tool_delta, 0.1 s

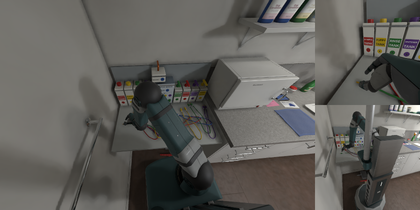R -258 741 460, -67 74 0, -4 -4 100, 14, tips 15 26 125, 15 67 126, 6 43 74. Base. Head -10 49. Camera 1661, 0 76 65, 100 0 0

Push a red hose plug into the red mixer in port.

R503500494500500500499t500500500i500499500m500500500 B500500500 E499500
